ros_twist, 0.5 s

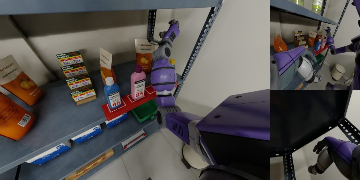R 602 -527 275, 88 -47 -6, -31 -68 67, 52, tips 15 14 124, 24 80 126, 6 81 125, -10 40 66. L 242 280 214, -41 -58 -71, -82 58 0, 46, tips 15 -16 124, 23 -78 126, 6 -77 125, -10 -40 66. Base. Head -31 44. Camera 158 -43 388, 61 -37 -70, -52 -85 0

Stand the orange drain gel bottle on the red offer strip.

right_twist: {linear: {x: 0.136, y: -0.049, z: -0.044}, angular: {x: 0.73, y: 0.36, z: 0.19}}
right_gripper: {position: 0.052}
right_thumb: {thumb_x: 0.000, thumb_y: 0.000, thumb_z: 0.000}
right_index: {index_x: 0.000, index_y: 0.000, index_z: 0.000}
right_middle: {middle_x: 0.000, middle_y: 0.000, middle_z: 0.000}
right_ring: {ring_x: 0.000, ring_y: 0.000, ring_z: 0.000}
left_twist: {linear: {x: 0.000, y: 0.000, z: 0.000}, angular: {x: 0.00, y: 0.00, z: 0.00}}
left_gripper: {position: 0.046}
left_thumb: {thumb_x: 0.000, thumb_y: 0.000, thumb_z: 0.000}
left_index: {index_x: 0.000, index_y: 0.000, index_z: 0.000}
left_middle: {middle_x: 0.000, middle_y: 0.000, middle_z: 0.000}
left_ring: {ring_x: 0.000, ring_y: 0.000, ring_z: 0.000}
cmd_vel: {linear: {x: 0.000, y: 0.000}, angular: {z: 0.000}}
head: {pan: 0.00, tilt: 0.00}
